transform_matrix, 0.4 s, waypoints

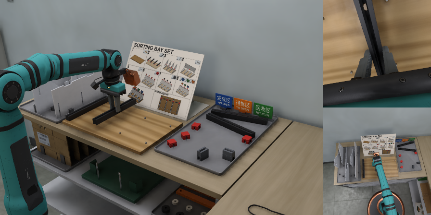R 591 -25 75, 0 -1 -100, 20 98 -1, 23. Base. Camera -685 -935 827, 79 42 -44, 45 -89 -5
matrix: -0.979 0.202 -0.002 0.591 0.202 0.979 -0.010 -0.025 0.000 -0.010 -1.000 0.075; gripper: 0.023
base: 0.000 0.000 0.000

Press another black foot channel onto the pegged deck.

matrix: -0.979 0.203 -0.001 0.595 0.203 0.979 0.000 0.015 0.001 0.000 -1.000 0.066; gripper: 0.000
